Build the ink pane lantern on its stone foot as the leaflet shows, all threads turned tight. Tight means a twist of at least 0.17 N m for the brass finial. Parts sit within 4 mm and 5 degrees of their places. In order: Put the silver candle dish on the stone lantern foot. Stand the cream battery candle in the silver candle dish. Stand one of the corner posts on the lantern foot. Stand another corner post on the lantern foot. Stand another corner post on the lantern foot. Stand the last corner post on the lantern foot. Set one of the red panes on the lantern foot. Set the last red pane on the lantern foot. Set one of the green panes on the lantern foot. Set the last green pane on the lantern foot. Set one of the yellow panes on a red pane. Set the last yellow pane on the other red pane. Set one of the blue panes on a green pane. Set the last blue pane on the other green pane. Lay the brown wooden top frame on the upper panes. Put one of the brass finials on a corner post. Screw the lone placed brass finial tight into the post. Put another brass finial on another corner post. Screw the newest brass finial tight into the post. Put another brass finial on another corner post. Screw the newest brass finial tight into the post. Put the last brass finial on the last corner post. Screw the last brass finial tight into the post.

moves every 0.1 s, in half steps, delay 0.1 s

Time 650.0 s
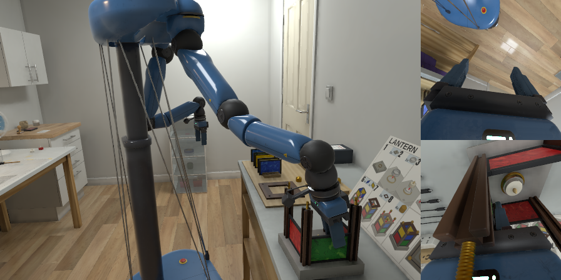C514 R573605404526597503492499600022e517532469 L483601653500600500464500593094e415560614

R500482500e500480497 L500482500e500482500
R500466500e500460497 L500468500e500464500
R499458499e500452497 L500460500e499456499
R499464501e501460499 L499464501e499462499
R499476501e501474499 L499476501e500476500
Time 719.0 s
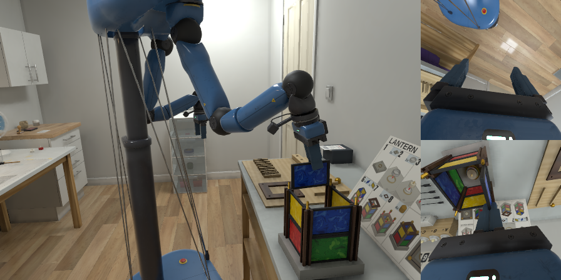C514 R570567433526596503491499600005e510541490 L483592653500600500464500593094e415550614

R500508500
R504510504500500506500
R506512506499500510500
R503506503499500507500
R501502501
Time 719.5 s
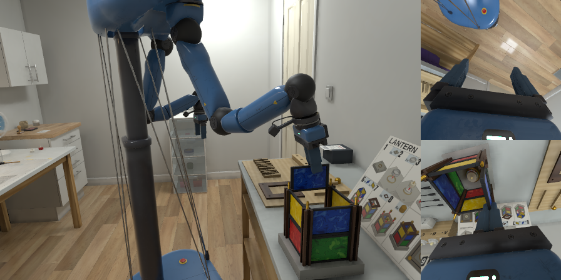C514 R571570434521598502491499600005e511541490 L483592653500600500464500593094e415550614

hold
hold
R500508494
R500520492
R501536496
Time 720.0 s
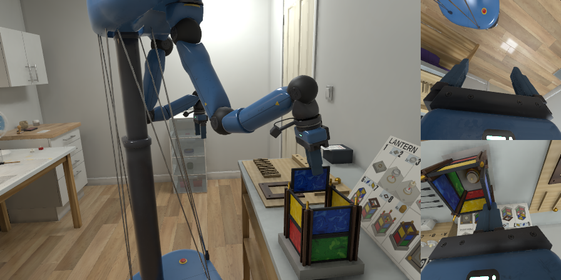C514 R571572433521598503491499600005e511541490 L483592653500600500464500593094e415550614

R500548503
R500552503
R500550503
R500536503
R500520500
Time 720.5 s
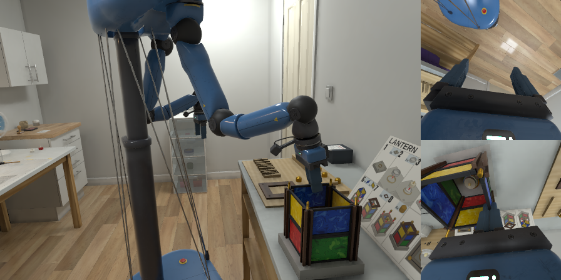C514 R571585434521598503491499600005e509543493 L483592653500600500464500593094e415550614

hold
R499504501
hold
hold
R501500499500500500500
hold
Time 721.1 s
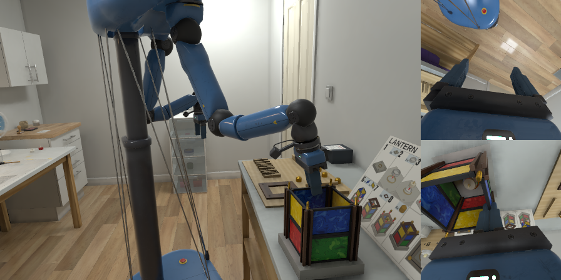C514 R571585434522598502491500600005e509543493 L483592653500600500464500593094e415550614

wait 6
R500500500500500500517
hold
hold
hold
hold
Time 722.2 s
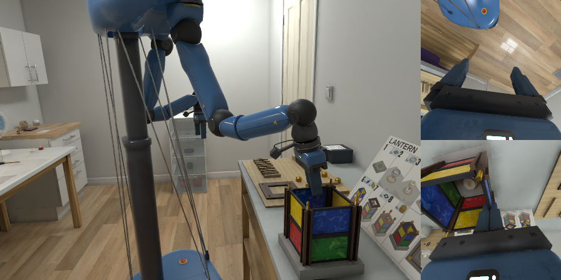C514 R571585434522598502491500600020e509543493 L483592653500600500464500593094e415550614

hold
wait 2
R499472501501500501500
R499442501
R500422500
R501418501500500500534
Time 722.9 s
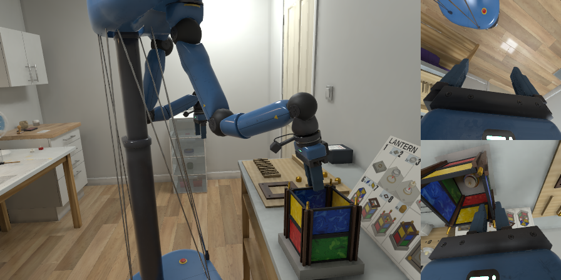C514 R571577434521598503491499600022e510542491 L483592652500600500464500593094e415550614

R510438507500496500500
R523468514500488500500
R544500529501478499500
R561520543501470496500
R564534552500466497500
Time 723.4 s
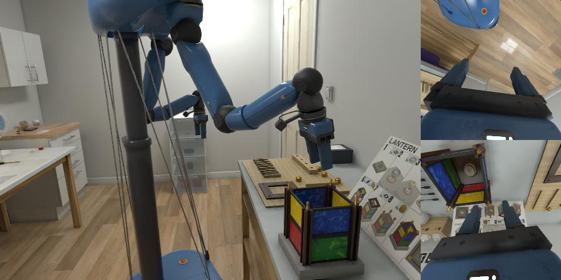C514 R578567439522597506479499598056e516539491 L483592652500600500464500593094e415550614

R557538559500464497500
R540538565501462499500
R523540568499462501500
R506540571497462503500
R491540575497464503500
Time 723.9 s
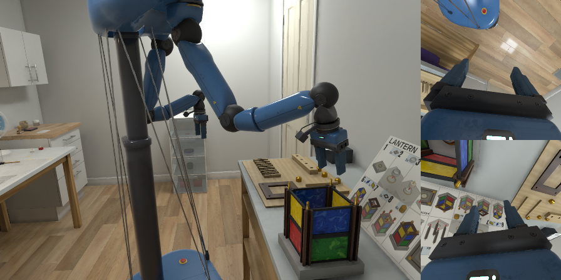C514 R590578456518597513446499584056e518541498 L483592653500600500464500593094e415550614

R474542578496464504500
R460542581493464507500
R450540582493464507500
R444540582493464507500
R444540582492466506500
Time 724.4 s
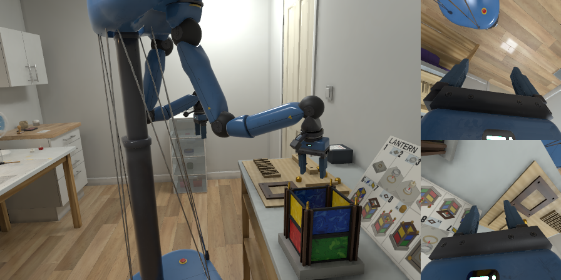C514 R580590478509599512420500560056e506550513 L483592653500600500464500593094e415550614

R445538584492466506500
R445536584493464504500
R448536584493462504500
R451536584494464503500
R452534582496464501500
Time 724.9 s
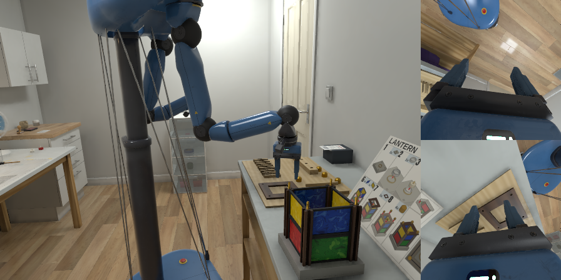C514 R565600502501600505404500529056e488555526 L483592653500600500464500593094e415550614

R455532579494464500500
R458532574494468500500
R466534560497474500500
R476536544500480500500
R487530527500488500500
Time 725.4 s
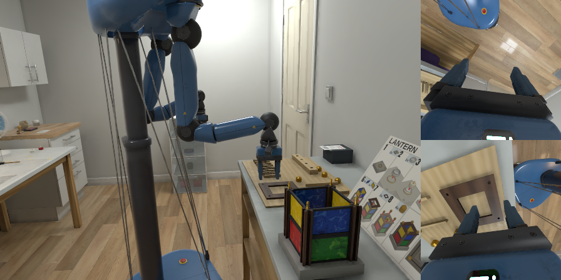C514 R554610521500600500400500500056e474555529 L483592653500600500464500593094e415550614

R494522511
R500512503
R500504500
hold
hold
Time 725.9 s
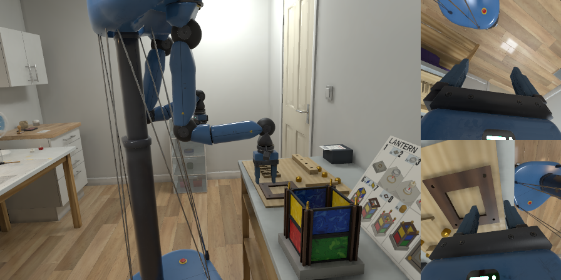C514 R553614524500600500400500496056e473555529 L483592653500600500464500593094e415550614

hold
R503518497
R506536494
R507542496
R504538499
R500522500
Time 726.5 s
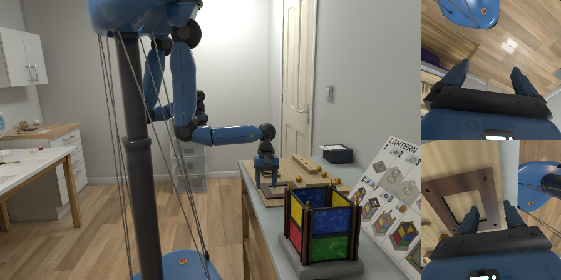C514 R554622523500600500400500496056e474555529 L483592653500600500464500593094e415550614

hold
hold
R500498500500500500460
R500500500500500500460
R500500500500500500460
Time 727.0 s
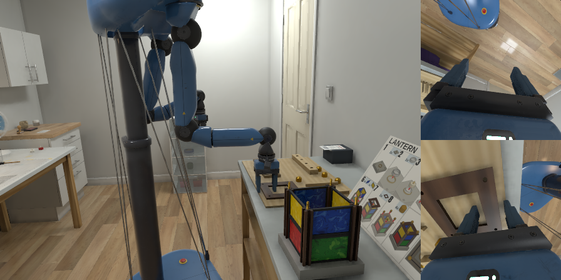C514 R554623523500600500400500496056e474555529 L483592653500600500464500593094e415550614

hold
hold
hold
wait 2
R500500500500500500460
R500500500500500500490
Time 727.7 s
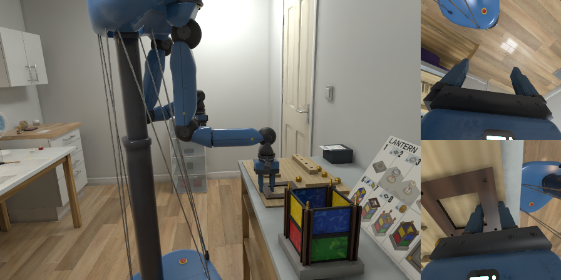C514 R554623523500600500400500496033e474555529 L483592653500600500464500593094e415550614

R500500500500500500490
R500500500500500500490
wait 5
R500474489
R500448475
R500442446500498500500
R501444419
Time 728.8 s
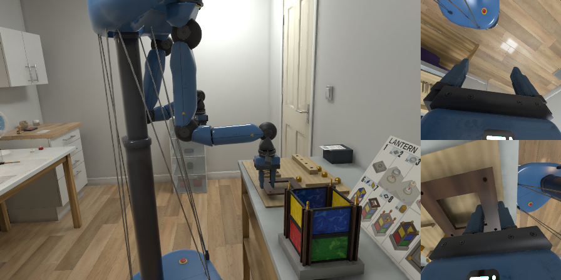C514 R554615517500600501400500496033e475555529 L483592653500600500464500593094e415550614

R504448405497500500500
R506452402493498501500
R512450402489498500500
R518448402487500499500
R521446405486500500500
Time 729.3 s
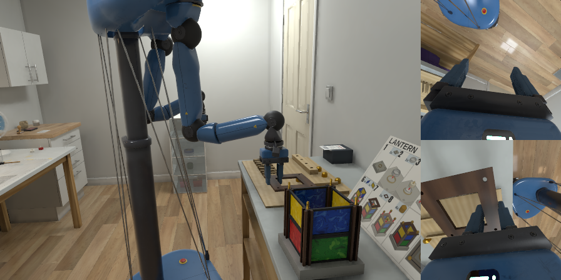C514 R556600490501600494400500495033e484555526 L483592653500600500464500593094e415550614

R523442405483498500500
R526440408482498499500
R528440409482500499500
R528440409482500499500
R528438409482498499500
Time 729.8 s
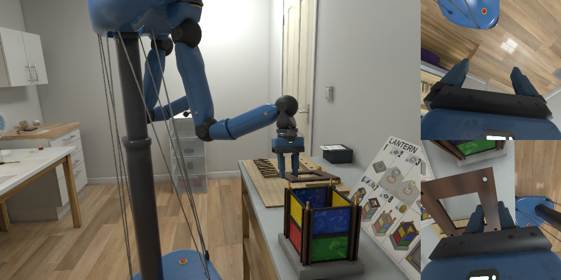C514 R563584464501598478400500494033e498553517 L483592653500600500464500593094e415550614

R523440408482498499500
R518442408484500499500
R509446405
R499454404500498500500
R484466405508498500500
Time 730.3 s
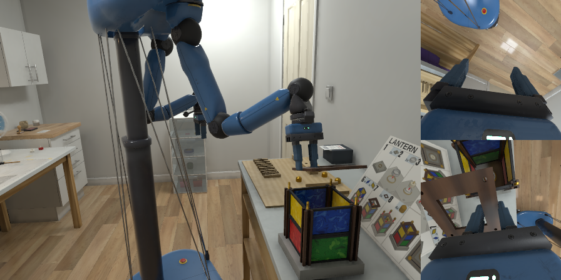C514 R567569438502595470400499493033e510546503 L483592653500600500464500593094e415550614

R471478410520500500500
R460492427527500501500
R453502445530498501500
R457508464527498501500
R467510476521500501500
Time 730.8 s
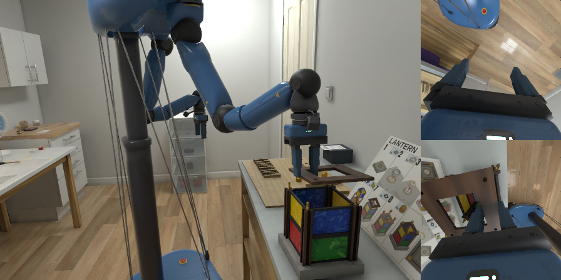C514 R557568419500600493400500491033e512537484 L483592652500600500464500593094e415550614

R479510485513500501500
R489508492507500501500
R494506497
hold
hold
